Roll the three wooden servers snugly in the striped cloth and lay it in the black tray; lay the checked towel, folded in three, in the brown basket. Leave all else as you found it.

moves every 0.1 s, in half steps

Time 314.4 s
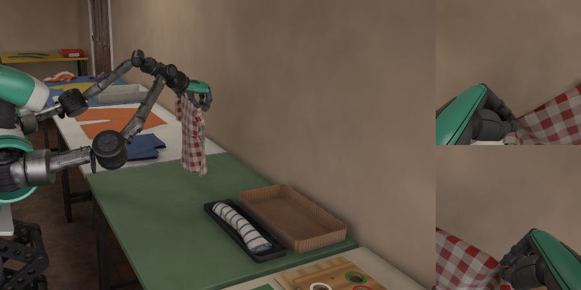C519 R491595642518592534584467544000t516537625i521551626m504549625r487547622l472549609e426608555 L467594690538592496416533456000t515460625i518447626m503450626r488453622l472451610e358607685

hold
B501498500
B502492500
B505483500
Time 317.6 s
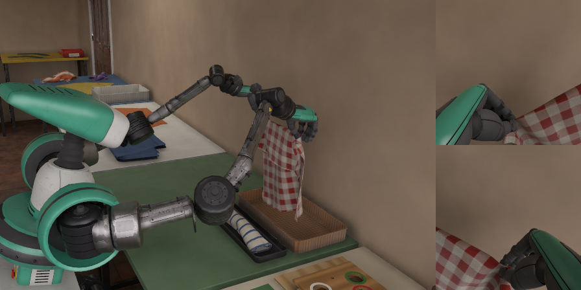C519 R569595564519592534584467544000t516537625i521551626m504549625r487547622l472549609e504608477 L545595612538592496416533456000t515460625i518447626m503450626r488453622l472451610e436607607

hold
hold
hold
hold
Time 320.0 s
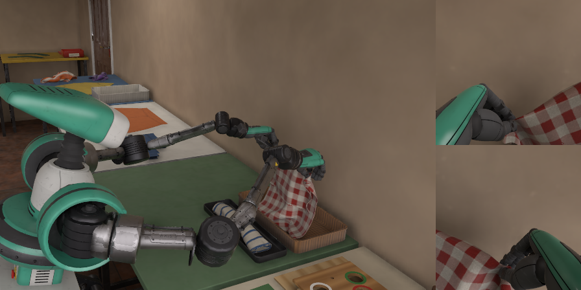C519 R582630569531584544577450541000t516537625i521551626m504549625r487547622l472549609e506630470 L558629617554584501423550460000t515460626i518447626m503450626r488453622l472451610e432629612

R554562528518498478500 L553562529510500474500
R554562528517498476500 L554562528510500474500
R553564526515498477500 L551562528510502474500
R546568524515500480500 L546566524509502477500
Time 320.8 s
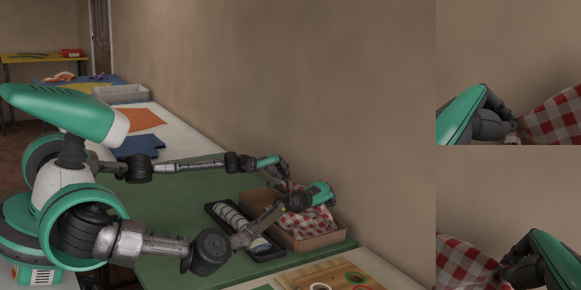C519 R594658576543572554566434535000t516537625i521550626m504549625r487547622l472549609e501644479 L570656624569572505433566466000t515460626i518447626m503450626r488453622l472451610e437643603

R454538476483502524500e506508457 L454538476489496527500
R453530474479502528500 L452532473488496533500
R451530475479502531500 L453530474488498536500e480488527
R451530475479502531500 L453530474486500537500
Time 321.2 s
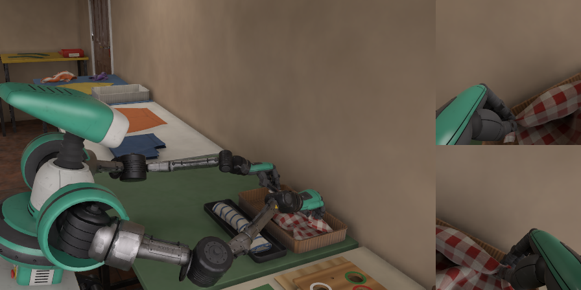C519 R583665570528586542579454541000t516537625i521550626m504549625r487547622l472549609e502646472 L559664618550586500421546459000t515460625i518447626m503450626r488453622l472451610e431644608

R454528476479500531500 L454528476487498534500
R457530479480500527500 L457528476487498531500
R459532479483502524500 L458532477489498527500
R465534482487502519500 L466532481492500522500
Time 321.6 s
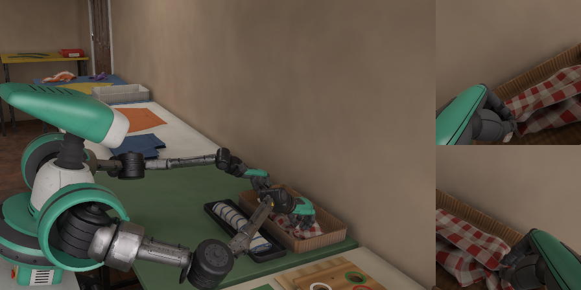C519 R574672565512594530586475545000t516537625i521551626m504549625r487547622l472549609e503646468 L550671613531595493415525454000t515460625i518447626m503450627r488453622l472451610e429644610

R473530486490500513500 L473530486496500514500
R484518493 L485518491498500507500
R495506497 L493506498498500504500
hold
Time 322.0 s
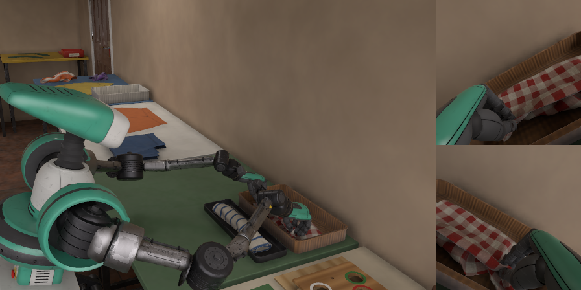C519 R571676564508596527587479546000t516537625i521551626m504549625r487547622l472549609e502647467 L547675612526596491413520454000t515460625i518447626m503450627r488453622l472451610e428645611

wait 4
R498498501
hold
hold
hold
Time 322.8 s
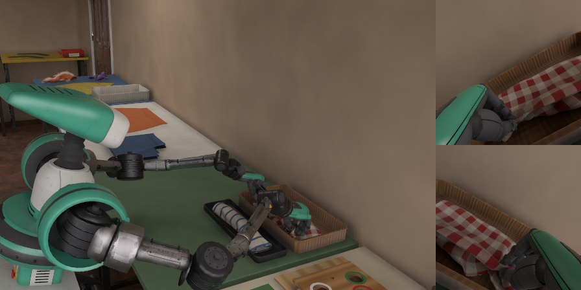C519 R571676564508596527587479546000t516537625i521551626m504549625r487547622l472549609e502647467 L547675612526596491413520454000t515460625i518447626m503450627r488453622l472451610e428645611

R503474500502500496500 L503476503502500496500
R508450501505500493500 L506450508504500489500
R511428501507500489500e509474495 L509428511504502486500
R513422503508500488500e509472495 L509424511504502486500
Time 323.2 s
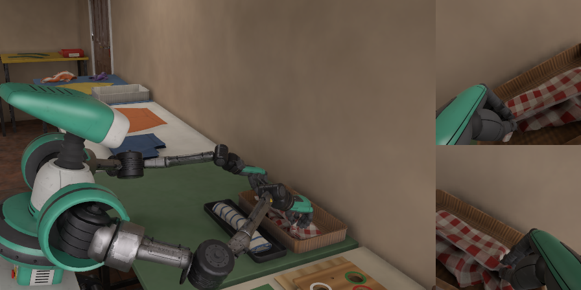C519 R572669564511595530586476545000t516537625i521551626m504549625r487547622l472549609e503644467 L548668613531595493414525455000t515460625i518447626m503450627r488453622l472451610e428643612

R513416503508500488500 L509416508505500488500
R510416502508498491500 L506416508505500488500
R506408501506498492500 L505406506504500489500e504464507
R502400499505500493500 L501402504502500493500e508456506
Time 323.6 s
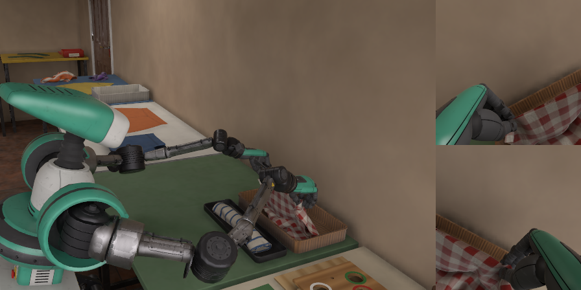C519 R575649565519592535583466544000t516537625i521551626m504549625r487547622l472549609e505638467 L550648614540592496417534456000t515460625i518447626m503450627r488453622l472451610e429637613

R499394498 L497394503502500496500
R497394497500500497500 L494396499
R496394495 L495394497502500499500
R492396494e503446513 L492396496
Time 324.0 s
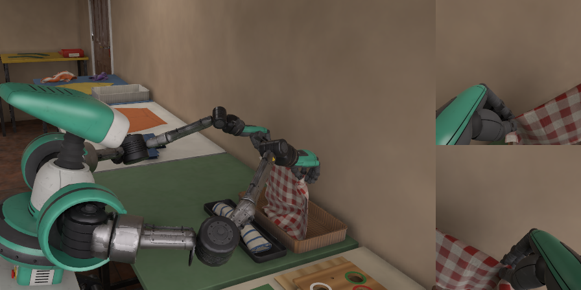C519 R575627565521591536582464544000t516537625i521551626m504549625r487547622l472549609e506629470 L550626614542591497418536457000t515460625i518447626m503450627r488453622l472451610e432627613

R484398490e503442510 L484398493500500500500
R476402486498500504500 L475400489498500504500
R465410480494500508500 L464410481498500510500
R456420474492500512500 L454420476496500514500
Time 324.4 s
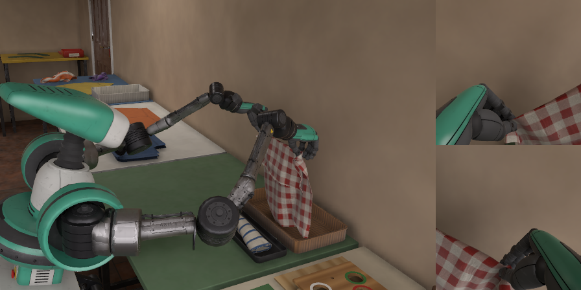C519 R570607562518592535583467544000t516537625i521551626m504549625r487547622l472549609e506617472 L545606612539592496416533456000t515460625i518447626m503450627r488453622l472451610e434616611

R450440471490500513500 L447440474494500515500
R446460469489502515500 L446460472494500515500e493468504
R445482468489502515500 L444482473494498518500e486480509
R446494469489500515500 L444496473494498518500
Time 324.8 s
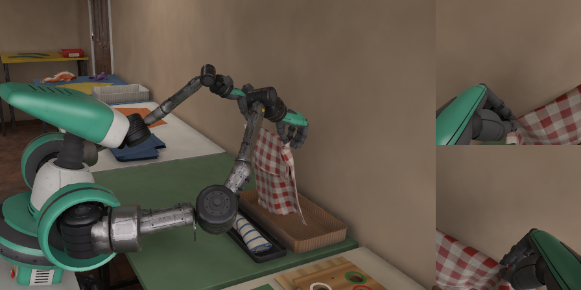C519 R558598556510595528586478545000t516537625i521551626m504549625r487547622l472549609e506611472 L533597606529595492414523455000t515460625i518447626m503450627r488453622l472451610e433610611

R454502473490500513500 L451504475496500517500
R463502476492500512500 L461504481496500514500t503470487
R477502485 L477502491
R492502494 L490502498
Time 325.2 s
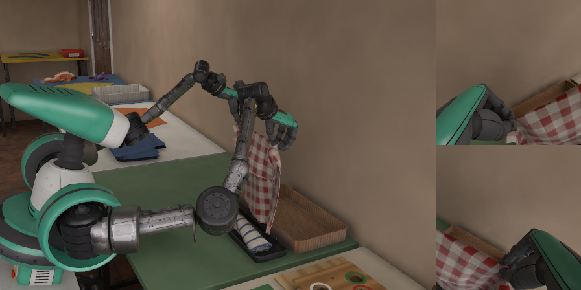C519 R550598552502597523588487546000t516537625i521551626m504549625r487547622l472549609e506611470 L525598601521597489412514454000t515459625i518446626m503450627r488453622l472451610e431610613

hold
hold
hold
hold
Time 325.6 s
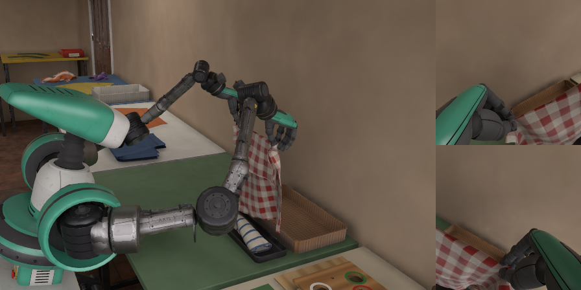C519 R550598552502597523588487546000t516537625i521551626m504549625r487547622l472549609e506611470 L525598601521597489412513454000t515459625i518446626m503450627r488453622l472451610e431610613

hold
hold
hold
hold
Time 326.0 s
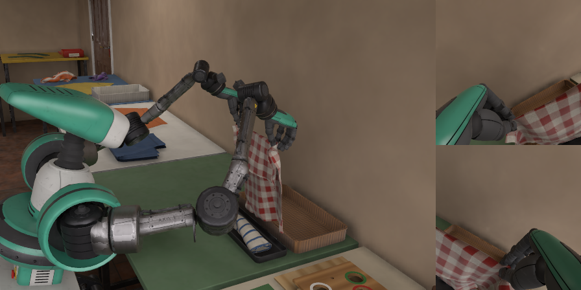C519 R550598552502597523588487546000t516537625i521551626m504549625r487547622l472549609e506611470 L525598601520597489412513454000t515459625i518446626m503450627r488453622l472451610e431610613

hold
hold
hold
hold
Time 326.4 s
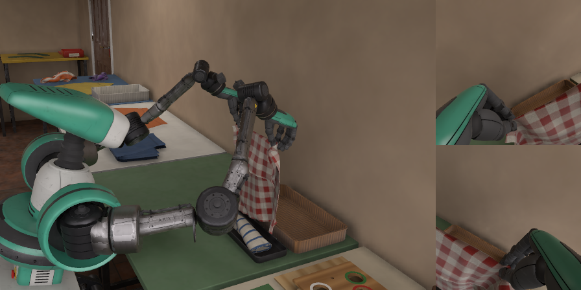C519 R550598552502597523588487546000t516537625i521551626m504549625r487547622l472549609e506611470 L525598601520597489412513454000t515459625i518446626m503450627r488453622l472451610e431609613

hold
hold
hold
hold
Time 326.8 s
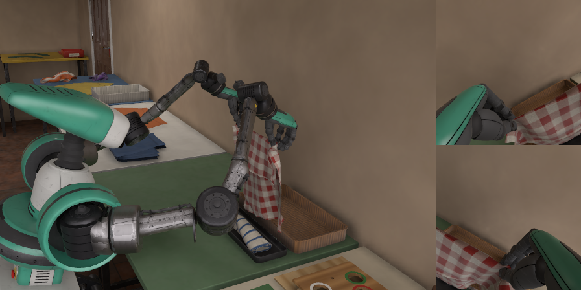C519 R550598552502597523588487546000t516537625i521551626m504549625r487547622l472549609e506611470 L525598601520597489412513454000t515459625i518446626m503450627r488453622l472451610e431609613

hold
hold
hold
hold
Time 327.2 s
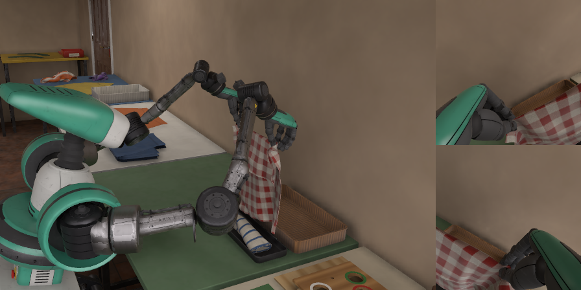C519 R550598552502597523588487546000t516537625i521551626m504549625r487547622l472549609e506611470 L525598601520597489412513454000t515459625i518446626m503450627r488453622l472451610e431609613

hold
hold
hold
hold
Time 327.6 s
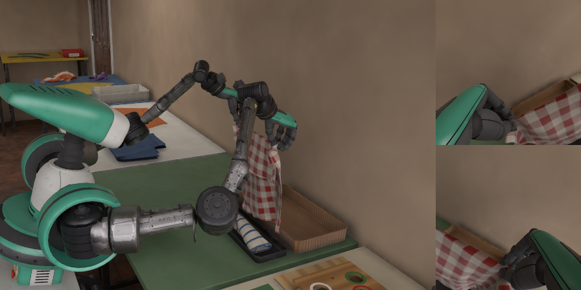C519 R550598552502597523588487546000t516537625i521551626m504549625r487547622l472549609e506611470 L525598601520597489412513454000t515459625i518446626m503450627r488453622l472451610e431609613

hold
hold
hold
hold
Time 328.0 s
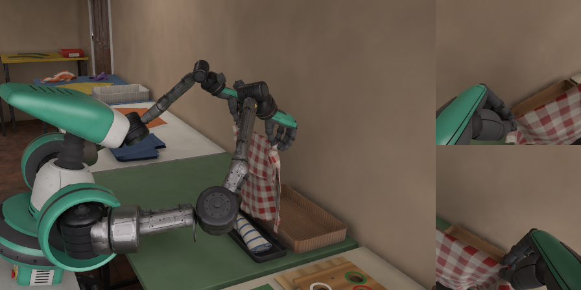C519 R550598552502597523588487546000t516537625i521551626m504549625r487547622l472549609e506611470 L525598601520597489412513454000t515459625i518446626m503450627r488453622l472451610e431609613

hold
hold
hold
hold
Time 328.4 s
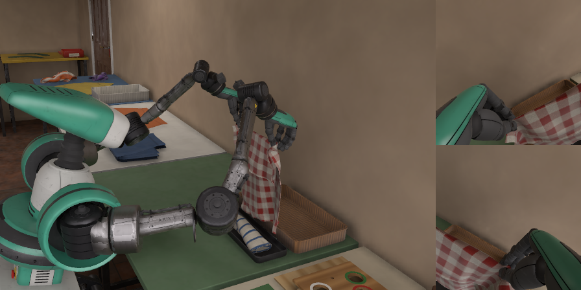C519 R550598552502597523588487546000t516537625i521551626m504549625r487547622l472549609e506611470 L525598601520597489412513454000t515459625i518446626m503450627r488453622l472451610e431609613

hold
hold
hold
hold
